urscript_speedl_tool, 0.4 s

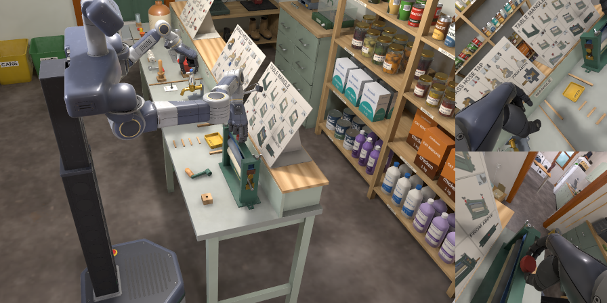R 75 991 1394, -1 100 0, 17 0 -99, 29, tips 9 25 124, 24 69 125, 6 69 125, -10 43 56, -22 42 51. L -163 921 1827, 0 100 -1, -100 0 -4, 19, tips 16 -24 125, 14 -72 125, 6 -43 74, -10 -41 66, -21 -39 60. Base. Camera 1243, 1 61 79, 100 -2 0

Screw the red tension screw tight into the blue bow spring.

speedl(in_tool([-0.005, 0.000, 0.004, -0.01, -0.01, -0.02]), a=5) # right
rq_move(219) # right
set_thumb([0.009, -0.001, -0.002]) # right
set_index([-0.003, -0.001, -0.002]) # right
set_middle([0.000, 0.000, 0.000]) # right
set_ring([0.000, 0.000, 0.000]) # right
set_little([0.000, 0.000, 0.000]) # right
speedl(in_tool([0.000, 0.000, 0.000, 0.00, 0.00, 0.00]), a=5) # left
rq_move(205) # left
set_thumb([0.000, 0.000, 0.000]) # left
set_index([0.000, 0.000, 0.000]) # left
set_middle([0.000, 0.000, 0.000]) # left
set_ring([0.000, 0.000, 0.000]) # left
set_little([0.000, 0.000, 0.000]) # left
set_base([0.000, 0.000, 0.000])
